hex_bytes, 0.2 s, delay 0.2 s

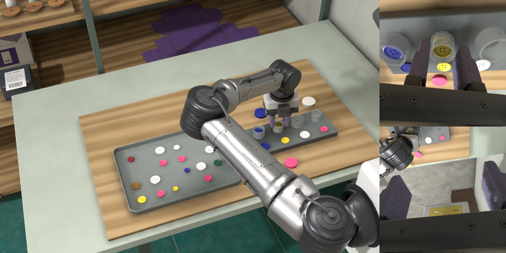R 343 664 1155, 0 100 0, 95 0 32, 94. L 215 1054 1058, 0 100 0, 100 0 7, 32. Base. Camera 1949, -4 71 70, 100 5 0

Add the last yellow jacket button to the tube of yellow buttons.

8008008008008008000007DF7C57B3800800800A26800800800
